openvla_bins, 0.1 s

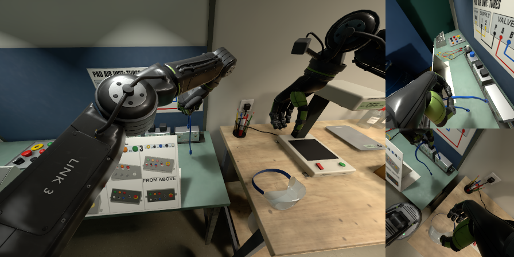R 275 -8 377, 0 99 12, -24 -12 96, 45, tips 15 17 124, 21 77 125, 4 77 125, -13 77 122, -27 80 109. L -16 -66 530, 0 59 81, 96 -23 17, 0, tips 18 -35 106, 20 -50 108, 6 -45 63, -10 -43 56, -22 -42 51. Base. Head 0 37. Camera 577, 0 -80 -60

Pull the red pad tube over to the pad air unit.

128 128 128 128 128 128 120 128 128 128 128 128 128 128 128 128 128 128 128 128 128 128 133 144 132 123 129 128 0 128 128 128 128 128 128 128 128 128 128 128 128 128 128 128 128 128 128 128 128
